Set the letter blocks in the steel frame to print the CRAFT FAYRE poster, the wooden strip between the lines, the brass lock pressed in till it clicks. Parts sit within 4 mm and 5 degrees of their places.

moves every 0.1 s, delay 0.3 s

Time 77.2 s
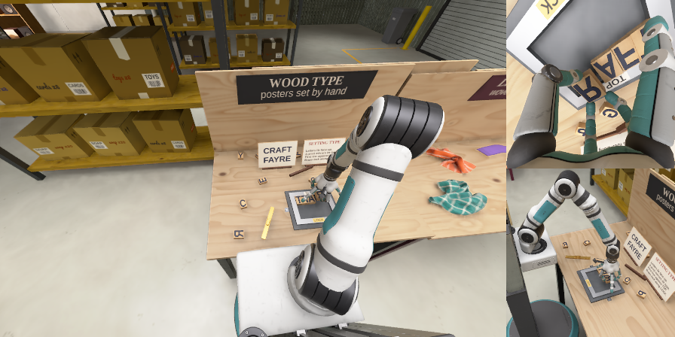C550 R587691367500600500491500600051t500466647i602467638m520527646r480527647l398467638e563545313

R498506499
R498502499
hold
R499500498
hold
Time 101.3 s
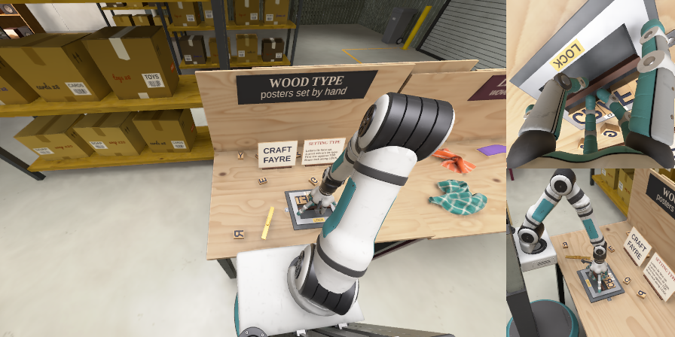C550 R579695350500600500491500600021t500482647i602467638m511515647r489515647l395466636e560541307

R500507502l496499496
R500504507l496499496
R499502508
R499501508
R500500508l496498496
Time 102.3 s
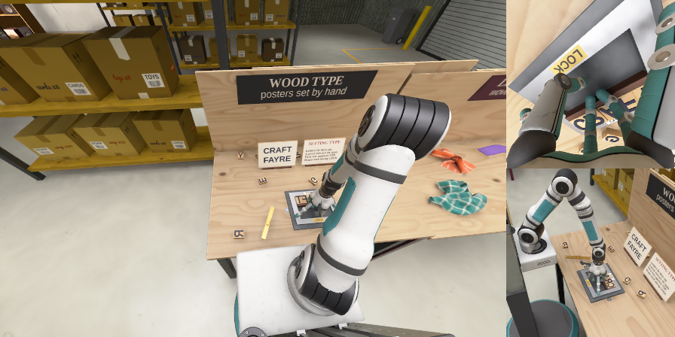C550 R580698350500600500491500600020t500482647i612464629m510515647r489515647l389464631e562543310

R501496492
R501493489
R501490489
R501489490
R501492494
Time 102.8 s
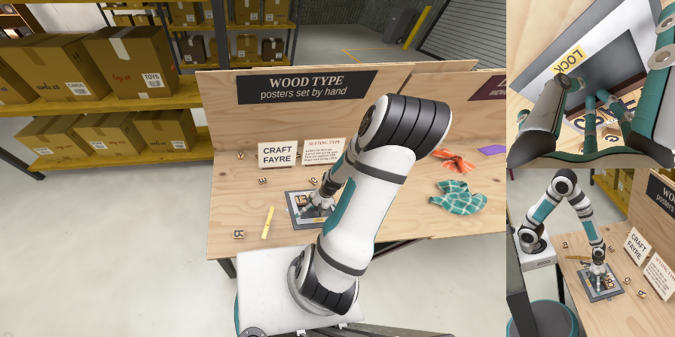C550 R580697349500600500491500600021t500482647i612464629m511514646r489514647l387463629e561543309

R500496496
hold
hold
hold
R500496500t500497500m502503500r498503500
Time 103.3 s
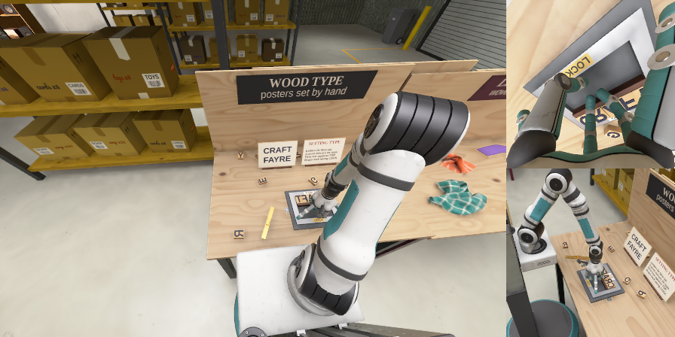C550 R580693345500600500491500600021t500482647i612464629m511514646r489515647l387463629e560539304

R499493501500501500500t500493500m504506500r496506500
R494489504500504500500t500491500m505508500r494508500
R487487509500507500500t500489500m506509500r494509500
R476488518501513500500t500489500m507510500r493510500
R467492525501519500500t500489500m507510500r493510500
R460495531500523501500
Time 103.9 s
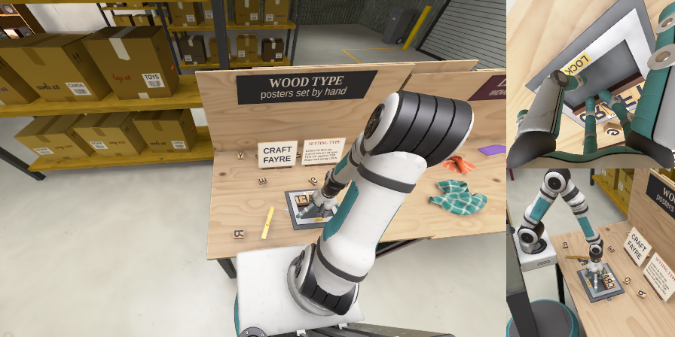C550 R579691346500600500494500600032t500476647i612464629m514519646r486519647l387463629e558538302

R456498535500525501500
R454500537500526501500
R453500537500527501500
R453499536500527500500
R453499536501527500500
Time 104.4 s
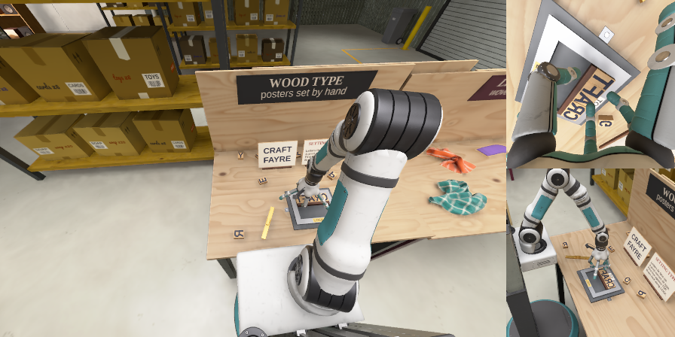C550 R561687360501600500529500596060t500462647i612464629m522531646r477531647l387463629e550539306

R453500536501527501500
R454500536501526501500
R457500535501525501500
R460502532501524501500
R468505525501519501500
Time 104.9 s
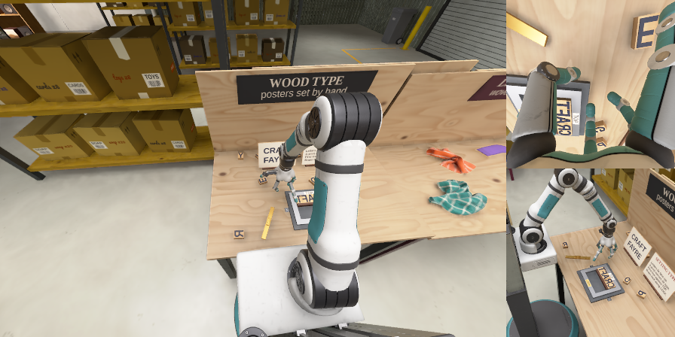C550 R535687380501600499572500570061t500461647i612464629m523531646r477531647l387463629e539545317

R478507517500513501500
R489508509500508501500
R496507504
R499504501501501500500
hold
